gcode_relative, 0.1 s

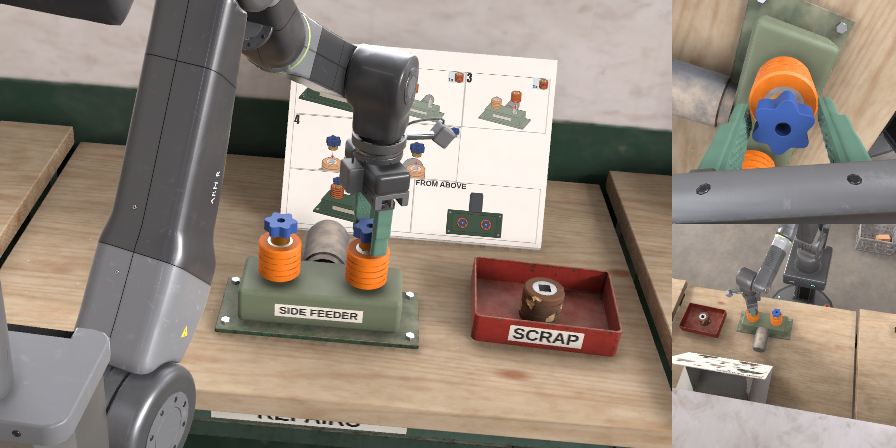R 517 -202 140, 0 0 -100, -88 -47 0, 51. Base. Camera -588 -251 833, 85 7 -52, 12 -99 6

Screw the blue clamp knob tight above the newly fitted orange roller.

G91 G1 X0.0 Y0.0 Z0.0 A0.2 B0.1 C12.9 S51.4
